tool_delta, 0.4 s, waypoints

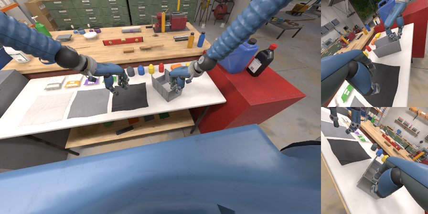R 112 565 563, 0 100 0, -63 -1 78, 0, tips 27 60 198, 38 86 200, 7 85 199, -22 83 192. L -263 504 505, 0 100 0, -56 0 -83, 43, tips 27 -41 198, 37 -109 200, 7 -109 200, -22 -110 194. Camera 1474, 0 81 58, 100 0 0

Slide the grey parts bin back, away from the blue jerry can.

R500500499500500500520t499486500i500515500m500514500r500514500 L500500500500500500499t500500500i500500500m500499500r500500500
